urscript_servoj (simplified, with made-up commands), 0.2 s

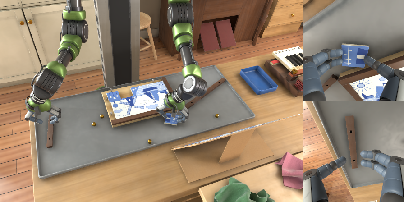R joints 24 15 83 -36 -87 -107, 509 -477 830, 0 3 -100, 15 99 3, 30, tips 0 -24 129, 12 23 130, -12 23 131. L joints -11 39 37 37 -91 65, 623 47 783, 1 1 -100, -53 -85 -1, 45, tips 0 31 129, 12 -31 131, -12 -31 131. Torso joints 657. Base. Camera 1275 -333 1704, -63 26 -73, 35 94 4
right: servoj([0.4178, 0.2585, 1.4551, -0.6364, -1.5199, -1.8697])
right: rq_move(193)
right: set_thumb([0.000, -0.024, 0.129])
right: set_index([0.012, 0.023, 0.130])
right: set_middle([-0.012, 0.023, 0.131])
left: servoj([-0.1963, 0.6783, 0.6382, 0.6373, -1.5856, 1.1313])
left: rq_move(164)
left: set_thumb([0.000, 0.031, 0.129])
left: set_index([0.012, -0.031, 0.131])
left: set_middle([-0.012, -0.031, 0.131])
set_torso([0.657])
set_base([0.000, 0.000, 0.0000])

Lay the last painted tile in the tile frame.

right: servoj([0.4179, 0.2578, 1.4564, -0.6363, -1.5201, -1.8699])
right: set_middle([-0.012, 0.023, 0.130])
left: servoj([-0.1946, 0.6050, 0.8335, 0.6451, -1.6630, 1.1745])
left: rq_move(194)
left: set_thumb([0.000, 0.020, 0.125])
left: set_index([0.012, -0.022, 0.128])
left: set_middle([-0.012, -0.021, 0.128])
set_base([0.000, 0.000, -0.0002])
